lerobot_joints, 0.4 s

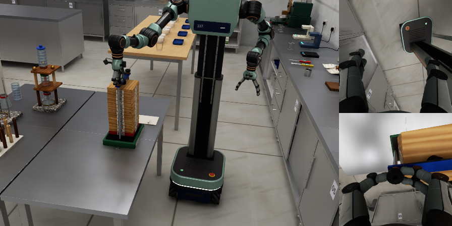R joints 50 23 50 15 -102 168, 619 -451 401, 0 0 -100, -100 4 0, 22, tips 0 -22 128, 12 17 130, -12 17 130. L joints -59 24 138 12 -77 92, 124 281 251, 0 0 -100, -27 -96 0, 126, tips 0 75 145, 12 -74 147, -12 -74 147. Torso joints 934. Base. Camera 2212 133 1085, -88 -16 -45, -20 98 4
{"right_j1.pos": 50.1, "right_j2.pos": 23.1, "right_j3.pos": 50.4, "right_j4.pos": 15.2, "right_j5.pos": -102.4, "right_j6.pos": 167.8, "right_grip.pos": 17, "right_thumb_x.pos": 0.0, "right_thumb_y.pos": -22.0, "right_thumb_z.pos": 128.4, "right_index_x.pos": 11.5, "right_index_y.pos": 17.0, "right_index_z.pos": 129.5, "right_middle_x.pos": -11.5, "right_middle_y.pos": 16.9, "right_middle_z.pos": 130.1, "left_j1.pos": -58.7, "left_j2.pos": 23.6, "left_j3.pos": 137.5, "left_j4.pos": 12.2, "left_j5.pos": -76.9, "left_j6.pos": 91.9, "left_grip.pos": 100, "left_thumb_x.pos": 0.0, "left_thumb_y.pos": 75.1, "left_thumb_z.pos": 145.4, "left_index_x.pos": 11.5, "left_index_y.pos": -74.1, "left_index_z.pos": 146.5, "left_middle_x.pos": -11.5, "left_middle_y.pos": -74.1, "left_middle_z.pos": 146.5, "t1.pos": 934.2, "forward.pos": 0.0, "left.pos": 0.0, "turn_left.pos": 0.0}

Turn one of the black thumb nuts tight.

{"right_j1.pos": 50.3, "right_j2.pos": 23.0, "right_j3.pos": 50.0, "right_j4.pos": 15.0, "right_j5.pos": -102.2, "right_j6.pos": 169.0, "right_grip.pos": 18, "right_thumb_x.pos": 0.0, "right_thumb_y.pos": -23.0, "right_thumb_z.pos": 128.5, "right_index_x.pos": 11.5, "right_index_y.pos": 18.2, "right_index_z.pos": 129.6, "right_middle_x.pos": -11.5, "right_middle_y.pos": 18.1, "right_middle_z.pos": 130.1, "left_j1.pos": -58.6, "left_j2.pos": 23.6, "left_j3.pos": 137.5, "left_j4.pos": 12.3, "left_j5.pos": -77.0, "left_j6.pos": 91.9, "left_grip.pos": 100, "left_thumb_x.pos": 0.0, "left_thumb_y.pos": 75.2, "left_thumb_z.pos": 145.4, "left_index_x.pos": 11.5, "left_index_y.pos": -74.1, "left_index_z.pos": 146.5, "left_middle_x.pos": -11.5, "left_middle_y.pos": -74.1, "left_middle_z.pos": 146.5, "t1.pos": 934.2, "forward.pos": 0.0, "left.pos": 0.0, "turn_left.pos": 0.0}
